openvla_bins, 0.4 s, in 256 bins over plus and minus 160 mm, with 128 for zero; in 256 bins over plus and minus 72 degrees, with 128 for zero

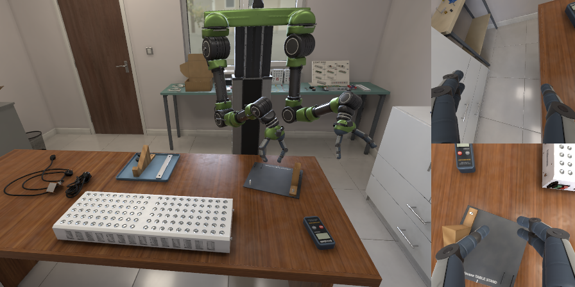R 253 69 1043, -8 100 3, -99 -8 -8, 46, tips 0 -32 145, 12 31 146, -12 31 146. L 631 32 1053, 29 92 -25, -91 35 22, 126, tips 0 75 145, 12 -74 147, -12 -74 147. Base. Camera 704, -3 -89 -45

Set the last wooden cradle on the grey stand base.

50 139 90 120 101 107 94 128 128 128 128 128 128 128 128 128 128 128 128 128 128 128 255 128 128 128 128 128 128 128 128 128 128 128 128
